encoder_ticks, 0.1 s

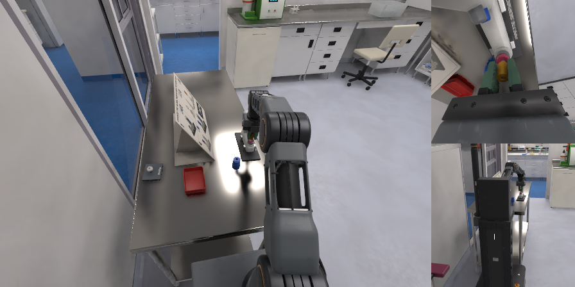R joints 12 51 65 0 64 0, 632 -122 123, 0 0 -100, -21 -98 0, 19. Torso joints 565. Base. Head -10 45. Camera 20 152 720, 70 -12 -71, -17 -99 0
2185,2626,2785,2047,2778,2050,19,565,0,0,2048,1935,2560

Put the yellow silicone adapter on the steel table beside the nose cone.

2188,2583,2822,2047,2785,2048,0,565,0,0,2048,1935,2560
